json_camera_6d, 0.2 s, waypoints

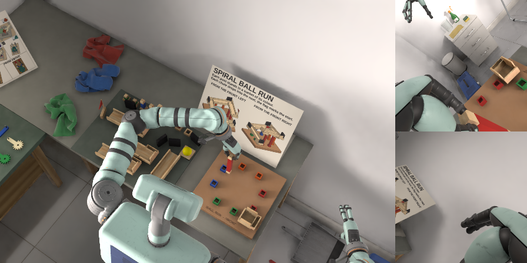R 477 300 1507, 1 -10 100, 3 -99 -10, 81, tips 13 -10 103, 18 89 104, 3 90 105. L 128 95 1720, -1 49 87, -85 -47 25, 5, tips 13 -25 104, 13 -48 105, 5 -38 53. Base. Camera 2501, 1 -49 -87
{"right": {"position": [0.477, 0.300, 1.507], "rotation": [-1.000, -0.029, 0.007, 0.028, -0.995, -0.096], "gripper": 0.081, "thumb": [0.013, -0.010, 0.103], "index": [0.018, 0.089, 0.104], "middle": [0.003, 0.090, 0.105]}, "left": {"position": [0.128, 0.095, 1.720], "rotation": [-0.533, 0.734, -0.421, -0.846, -0.470, 0.251], "gripper": 0.005, "thumb": [0.013, -0.025, 0.104], "index": [0.013, -0.048, 0.105], "middle": [0.005, -0.038, 0.053]}, "base": [0.000, 0.000, 0.000]}

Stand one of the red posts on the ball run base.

{"right": {"position": [0.477, 0.300, 1.507], "rotation": [-1.000, -0.028, 0.008, 0.027, -0.995, -0.096], "gripper": 0.081, "thumb": [0.013, -0.010, 0.103], "index": [0.018, 0.089, 0.104], "middle": [0.003, 0.089, 0.105]}, "left": {"position": [0.160, 0.133, 1.701], "rotation": [-0.538, 0.732, -0.418, -0.843, -0.474, 0.254], "gripper": 0.000, "thumb": [0.014, -0.039, 0.100], "index": [0.015, -0.036, 0.100], "middle": [0.005, -0.037, 0.053]}, "base": [0.000, 0.000, 0.000]}
